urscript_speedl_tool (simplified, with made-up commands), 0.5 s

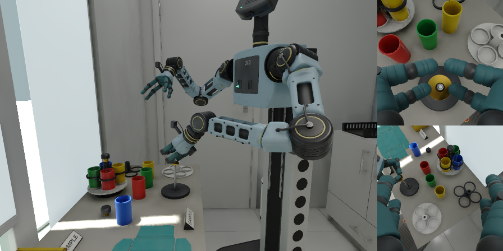R -150 44 1026, -36 66 -66, -84 7 53, 112, tips 19 -66 131, 19 66 131, -19 66 131, -19 -66 131. L -75 278 804, -55 71 44, 62 -1 78, 6, tips 19 12 106, 19 -10 105, -19 -19 110, -19 18 110. Base. Camera 411, 0 19 98, 100 2 0

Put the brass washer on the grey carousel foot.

right: speedl(in_tool([0.000, 0.000, 0.000, 0.00, 0.00, 0.00]), a=5)
right: rq_move(0)
right: set_thumb([0.000, 0.000, 0.000])
right: set_index([0.000, 0.000, 0.000])
right: set_middle([0.000, 0.000, 0.000])
right: set_ring([0.000, 0.000, 0.000])
left: speedl(in_tool([-0.095, 0.001, 0.094, 0.00, 0.00, 0.00]), a=5)
left: rq_move(243)
left: set_thumb([0.000, 0.000, 0.000])
left: set_index([0.000, 0.000, 0.000])
left: set_middle([0.000, 0.000, 0.000])
left: set_ring([0.000, 0.000, 0.000])
set_base([0.000, 0.000, 0.000])
